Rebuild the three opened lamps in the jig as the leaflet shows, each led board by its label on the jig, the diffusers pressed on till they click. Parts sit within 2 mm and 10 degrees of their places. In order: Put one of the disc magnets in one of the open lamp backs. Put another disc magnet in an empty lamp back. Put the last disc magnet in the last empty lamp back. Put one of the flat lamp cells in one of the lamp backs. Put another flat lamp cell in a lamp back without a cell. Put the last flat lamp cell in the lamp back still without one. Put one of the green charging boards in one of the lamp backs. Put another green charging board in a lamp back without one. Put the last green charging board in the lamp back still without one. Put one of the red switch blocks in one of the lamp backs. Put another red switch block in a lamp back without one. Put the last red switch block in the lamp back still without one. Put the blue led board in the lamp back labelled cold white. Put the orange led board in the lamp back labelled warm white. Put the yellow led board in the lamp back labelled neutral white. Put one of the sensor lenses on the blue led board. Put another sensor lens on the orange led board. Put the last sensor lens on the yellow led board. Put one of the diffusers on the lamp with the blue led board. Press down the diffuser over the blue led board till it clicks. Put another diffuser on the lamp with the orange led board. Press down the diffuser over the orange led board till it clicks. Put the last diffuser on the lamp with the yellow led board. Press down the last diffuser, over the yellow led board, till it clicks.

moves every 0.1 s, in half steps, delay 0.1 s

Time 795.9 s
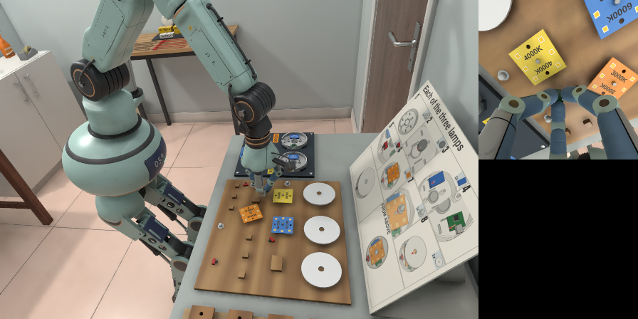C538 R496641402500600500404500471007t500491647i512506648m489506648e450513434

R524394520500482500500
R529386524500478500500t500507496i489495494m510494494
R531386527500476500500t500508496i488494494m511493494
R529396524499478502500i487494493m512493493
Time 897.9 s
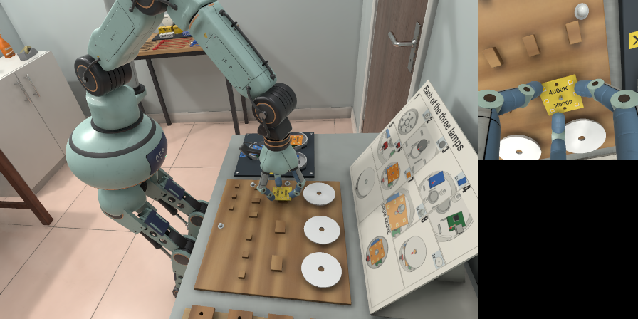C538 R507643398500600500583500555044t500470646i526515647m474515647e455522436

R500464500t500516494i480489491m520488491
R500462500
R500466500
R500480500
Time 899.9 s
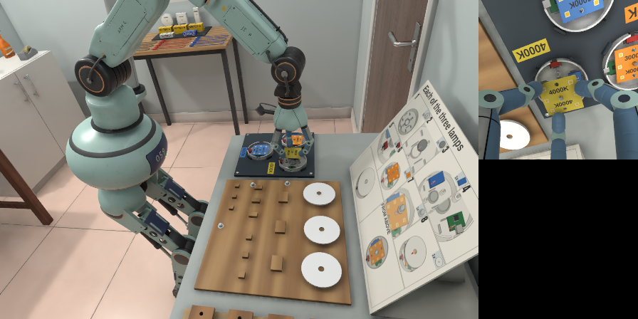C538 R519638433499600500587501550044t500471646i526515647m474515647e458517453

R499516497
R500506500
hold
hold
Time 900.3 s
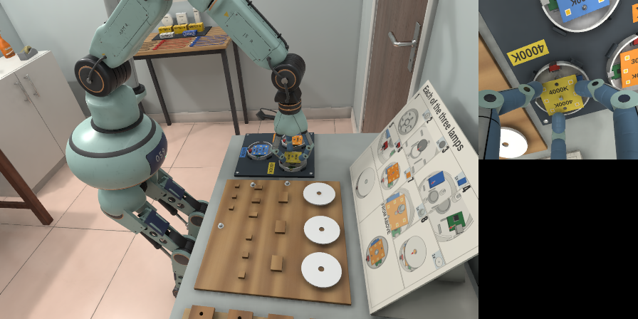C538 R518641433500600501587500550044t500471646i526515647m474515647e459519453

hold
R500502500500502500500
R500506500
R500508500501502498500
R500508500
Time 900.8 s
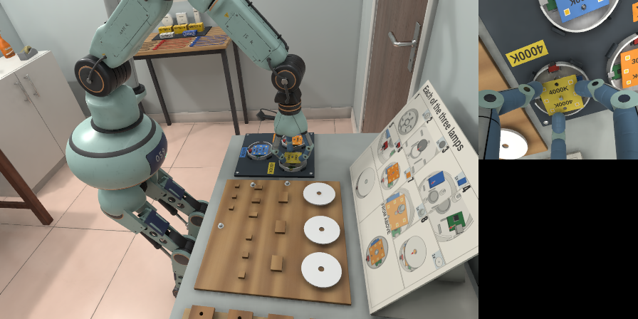C538 R518642433500600501587500549044t500471646i526515647m474515647e460519453

R500506500
hold
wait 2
R500502500
R499508502497500501500
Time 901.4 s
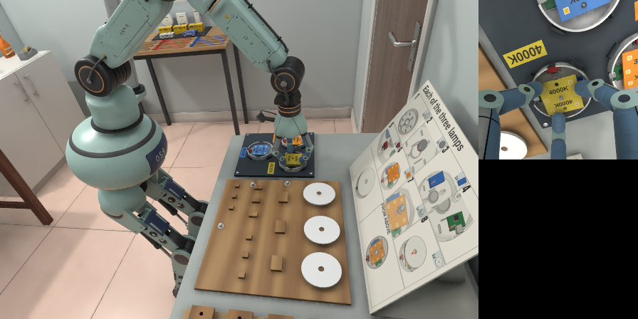C538 R519643433500600501587499549044t500471646i526515647m474515647e460520453

R499510502
R500508500
hold
R500504500
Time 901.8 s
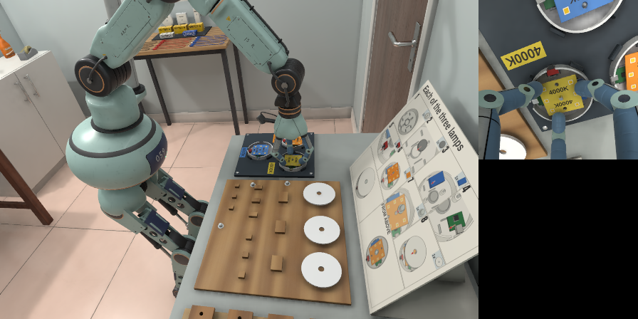C538 R518644433500600500587500549044t500471646i526515647m474515647e461521453

hold
R500500500
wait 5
Ri480488491
Rt500514495i482490492m517489492
Rt500506497i490494496m509494496
Rt500499500i499500499m500499499
Rt500496500i502501500m497501500
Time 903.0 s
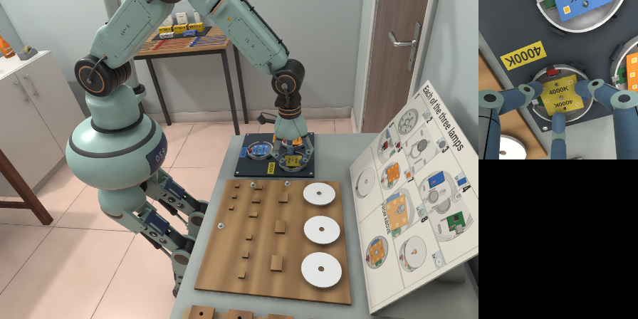C538 R518645433500600500587500549044t500471646i527515647m474515647e461521453

Rm496501500
Rt500495501i503501500m496502500
R498498499i501501500m498501500
R498492499t500495501
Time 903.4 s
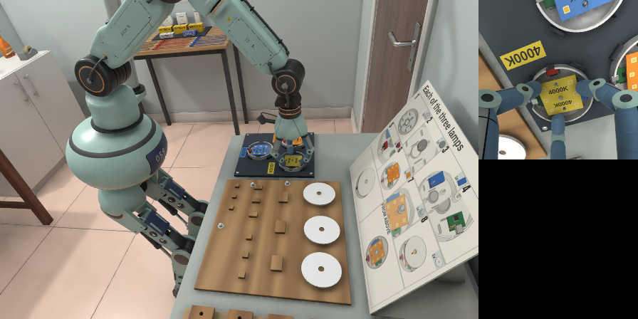C538 R519645433500600500587500549048t500469646i528516647m472516646e461521453

R498484499t500495501
R500474500
R500462500t500501500
R500454500m501500500
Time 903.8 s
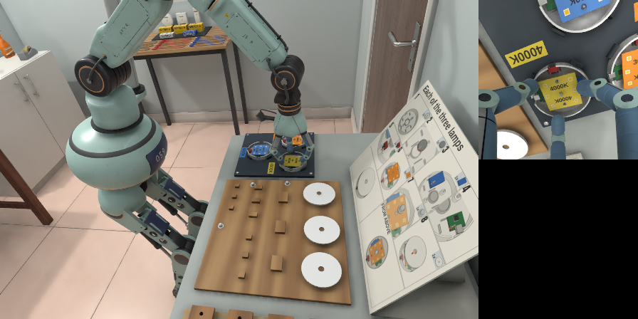C538 R518641433500600500587500549052t500464647i528517646m471517646e459519453

R500464500
Rt500501500
hold
hold
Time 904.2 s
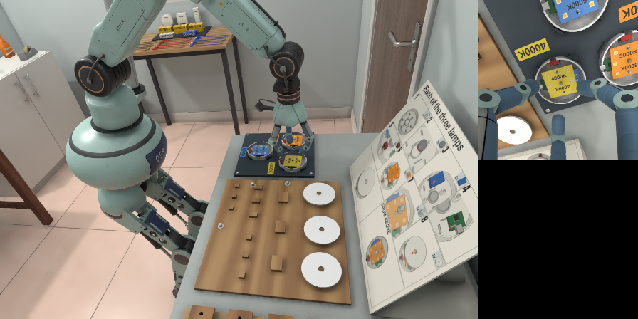C538 R518634433500600500587500549050t500466647i528517646m472517646e456515454

R500500500
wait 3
Rt500498501i502501501m498501501
Rt500486504i512507504m487507504
Rt500470504i527515504m472516504
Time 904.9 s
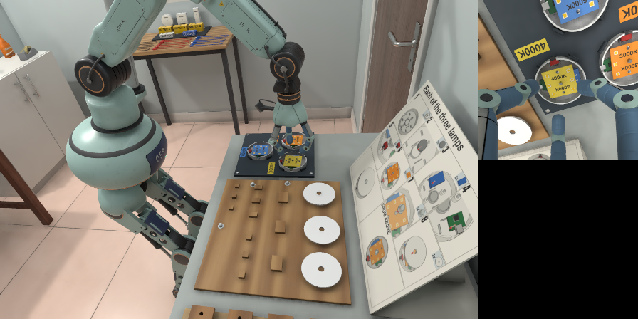C538 R518634433500600500587500549053t500465647i530517647m471517647e457515454

Rt500462500i536521500m464521500
Rt500468496i531517496m470517496
Rt500479495
Rt500489497
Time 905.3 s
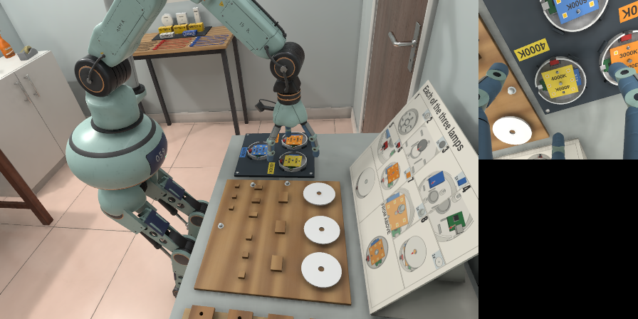C538 R518634433500600500587500549136t500424648i566538649m434538648e457515454

Ri503502499m497502499
Rt500499500
Rt500501500
R500498500t500514500i489494500m510494500
hold
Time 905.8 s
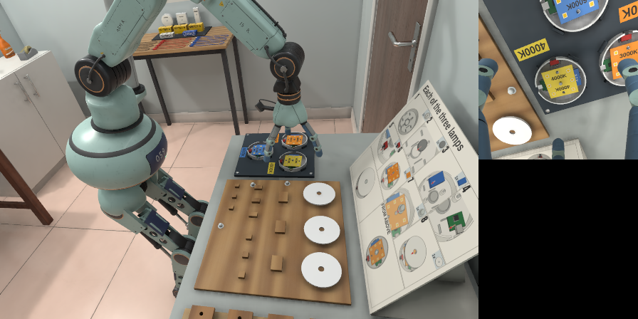C538 R518634433500600500587500549142t500417646i571541647m429541647e457515454

R500498500t500511500m509495500
R500498500t500507500i492495499m509495499
Rt500505500i491495500m510495500
Rt500505500i490494500m510494500
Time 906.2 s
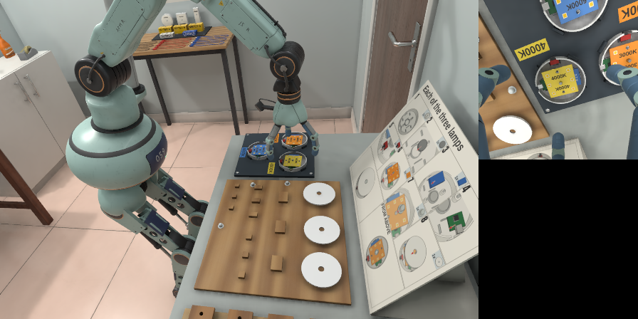C538 R518634433500600500587500549120t500432647i559534647m441534647e456515454

Rt500505500i490494500m510494500
Rt500507500i490494500m510494500
Rt500508500i490494500m510494500
Rt500508500i490494498m510494497
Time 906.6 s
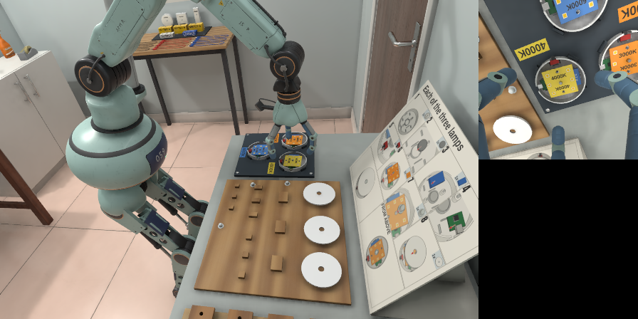C538 R518634433500600500587500549096t500439647i547527647m454527647e456515454

R497490497t500508500i490494494m510494493
R491468490t500508500i490494490m510494490
R474462473t500508500i489494488m511494489
R446478445t500512494i490495492m510494493
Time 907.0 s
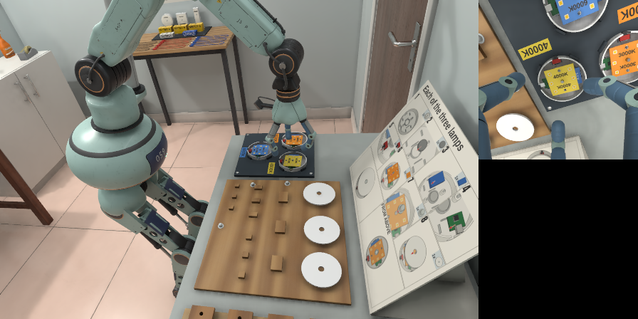C538 R518631432500600500587500549069t500450647i533519641m467519640e455513454

R425496422t500512491i491495496m509495496
R417508415t500512488i492495499m508495499
R415512414t500511491i490494499m505497499
R417512415t500509494i495497499m505497499
